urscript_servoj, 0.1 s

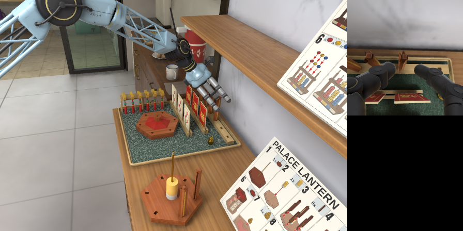R joints 5 52 -7 70 -30 25 136, 1031 -222 963, 53 -36 -77, -51 -86 6, 30, tips 0 -28 176, 30 124 157, 0 26 178, -30 124 157. Torso joints 470. Base. Camera 174 -806 1533, 59 57 -57, 71 -70 3
servoj([0.0814, 0.9110, -0.1168, 1.2214, -0.5162, 0.4311, 2.3660])
rq_move(205)
set_thumb([0.000, -0.028, 0.176])
set_index([0.030, 0.124, 0.157])
set_middle([0.000, 0.026, 0.178])
set_ring([-0.030, 0.124, 0.157])
set_torso([0.470])
set_base([0.000, 0.000, 0.0000])

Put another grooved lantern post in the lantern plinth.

servoj([0.0896, 0.9609, -0.1191, 1.1686, -0.5076, 0.4340, 2.3636])
set_index([0.030, 0.124, 0.158])
set_ring([-0.030, 0.123, 0.157])
set_base([0.000, 0.000, -0.0005])
